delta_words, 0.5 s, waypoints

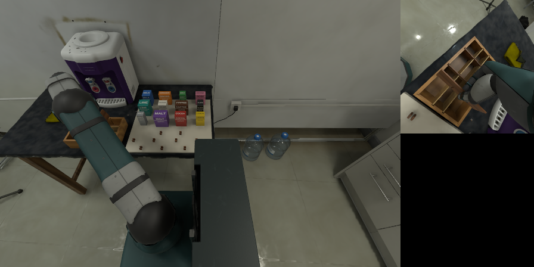R -524 649 580, 57 82 5, -82 57 0, 0, tips 15 32 125, 19 45 116, 5 46 114. Base. Head -90 52. Camera 1533, 0 79 61, 100 0 0

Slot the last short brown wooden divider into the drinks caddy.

R left 2 down 9 away 1 ccw 1t502507498i500498499m500498499 B500500500 E501500
